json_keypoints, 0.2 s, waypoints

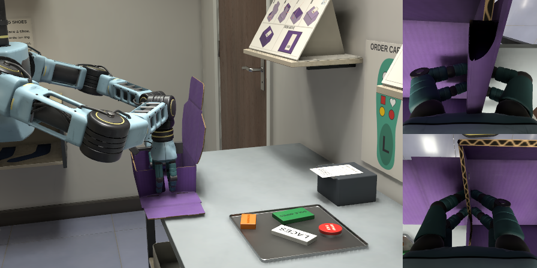R 467 -114 827, 0 0 -100, 3 100 0, 1, tips 19 -9 131, 19 9 131, -19 10 131, -19 -8 131. L 480 103 800, 0 -1 -100, 1 100 -1, 4, tips 19 12 106, 19 -8 105, -19 -9 105, -19 11 106. Base. Camera 241 -1521 1326, 22 94 -24, 97 -24 -3
{"right": {"points": [466.8, -113.4, 946.9, 467.1, -124.2, 827.0, 467.7, -102.8, 826.9], "thumb": [18.6, -9.1, 131.2], "index": [18.6, 8.6, 131.0], "middle": [-18.6, 9.6, 131.1], "ring": [-18.6, -8.1, 130.8]}, "left": {"points": [479.1, 103.5, 920.4, 479.8, 114.5, 800.4, 479.5, 90.7, 800.5], "thumb": [18.6, 12.4, 105.8], "index": [18.6, -7.6, 104.6], "middle": [-18.6, -8.8, 105.2], "ring": [-18.6, 10.8, 105.5]}, "base": [0.0, 0.0, 0.000]}

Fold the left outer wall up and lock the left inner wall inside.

{"right": {"points": [468.0, -113.1, 946.8, 467.9, -130.5, 826.8, 468.8, -96.2, 826.7], "thumb": [18.6, -17.0, 131.2], "index": [18.6, 16.6, 131.1], "middle": [-18.6, 17.6, 131.1], "ring": [-18.6, -16.1, 130.8]}, "left": {"points": [479.1, 103.7, 912.0, 479.5, 113.3, 791.9, 479.1, 93.3, 792.0], "thumb": [18.6, 6.5, 100.3], "index": [18.6, 1.7, 96.3], "middle": [-18.6, 1.0, 96.0], "ring": [-18.6, -1.0, 95.9]}}
